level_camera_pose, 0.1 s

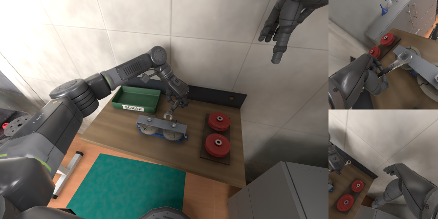R 248 151 341, 0 100 0, 24 0 97, 96, tips 15 -12 123, 21 106 124, 4 106 125, -13 107 122, -28 104 102. L 47 453 442, 1 100 -2, -87 2 49, 5, tips 18 -32 106, 18 -60 108, 7 -45 63, -10 -42 56, -22 -41 51. Base. Head 14 46. Camera 1415, -2 73 68, 100 2 0
R562538335500600500524500597096t500500500i500500500m500500500r500500500l500500500 L512613361501600498413502549005t500500500i500500500m500500500r500500500l500500500 B500500500 E500500

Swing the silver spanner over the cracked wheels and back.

L519615361504600498414504550000t500495498i501507497m500500501l501500500
